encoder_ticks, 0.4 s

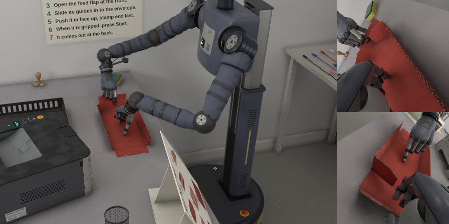R joints 35 42 -42 81 87 -74 -72, 502 -224 29, 0 0 -100, 1 100 0, 15, tips 17 24 107, 18 65 108, 6 44 74, -10 40 66, -22 39 60. L joints 34 23 -54 90 56 -59 -53, 501 11 13, 28 1 -96, 3 100 2, 58, tips 11 2 125, 11 -98 125, 6 -44 67, -10 -41 60, -22 -41 54. Torso joints 709. Base. Camera 894 1785 1176, -28 -81 -51, -95 31 3
2443,2525,1565,2967,3042,1209,1225,15,17,24,107,18,65,108,6,44,74,-10,40,66,-22,39,60,2429,2304,1438,3075,2687,1380,1444,58,11,2,125,11,-98,125,6,-44,67,-10,-41,60,-22,-41,54,709,0,0,2048

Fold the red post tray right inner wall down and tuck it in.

2450,2516,1562,2964,3039,1206,1232,9,17,25,107,19,57,108,6,44,74,-10,40,66,-21,39,60,2431,2294,1427,3045,2676,1375,1442,59,15,4,125,15,-98,126,6,-44,69,-10,-41,61,-22,-40,56,708,0,0,2048
